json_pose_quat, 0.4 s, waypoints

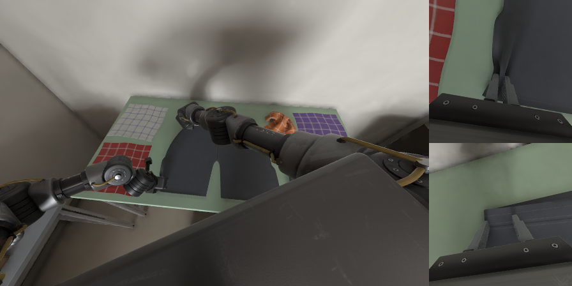R 747 -146 820, 56 -30 -77, -47 -88 0, 50. L 443 116 817, 31 -16 -94, -46 -89 0, 11. Base. Head -22 56. Camera 115 -27 1517, 52 -21 -83, -37 -93 0
{"right": {"position": [0.747, -0.146, 0.820], "rotation": [0.081, 0.913, -0.226, 0.329], "gripper": 0.050}, "left": {"position": [0.443, 0.116, 0.817], "rotation": [0.040, 0.956, -0.234, 0.171], "gripper": 0.011}, "base": [0.000, 0.000, 0.000], "head": [-0.383, 0.976]}

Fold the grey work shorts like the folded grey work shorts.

{"right": {"position": [0.746, -0.145, 0.815]}, "left": {"position": [0.442, 0.115, 0.814], "rotation": [0.041, 0.956, -0.235, 0.170], "gripper": 0.006}}
